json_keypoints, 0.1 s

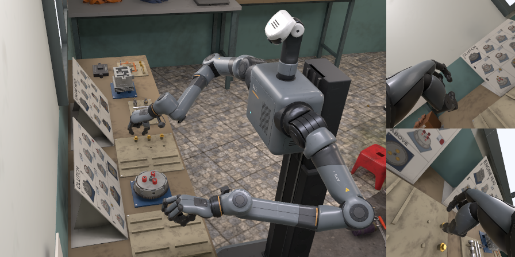R 533 -340 90, 5 -29 -96, 94 -30 14, 18, tips 16 22 124, 26 70 125, 6 43 75, -13 40 66. L 529 306 198, 64 -12 -75, -74 14 -66, 13, tips 17 -26 108, 26 -67 110, 6 -44 75, -13 -40 67. Base. Camera 731 1221 1154, -23 -80 -55, -97 25 4
{"right": {"points": [527.8, -305.6, 204.8, 515.5, -334.5, 87.4, 551.2, -345.8, 92.6], "thumb": [16.5, 22.5, 123.9], "index": [25.6, 70.1, 124.9], "middle": [5.6, 43.4, 75.0], "ring": [-13.1, 40.4, 66.4]}, "left": {"points": [451.2, 321.0, 288.7, 516.3, 308.5, 187.2, 540.9, 303.9, 209.0], "thumb": [17.2, -25.7, 108.0], "index": [25.8, -67.0, 109.5], "middle": [5.6, -43.8, 75.0], "ring": [-13.1, -40.1, 66.7]}, "base": [0.0, 0.0, 0.000]}

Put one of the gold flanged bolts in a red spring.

{"right": {"points": [527.5, -338.6, 191.4, 517.3, -372.2, 75.1, 552.6, -382.5, 81.0], "thumb": [16.6, 22.4, 123.9], "index": [25.3, 70.2, 124.9], "middle": [5.6, 43.4, 75.1], "ring": [-13.3, 40.2, 66.3]}, "left": {"points": [451.3, 321.4, 288.5, 516.3, 308.9, 187.0, 541.0, 304.3, 208.8], "thumb": [17.2, -25.8, 108.0], "index": [26.0, -67.1, 109.5], "middle": [5.6, -43.8, 75.1], "ring": [-13.3, -40.1, 65.9]}}
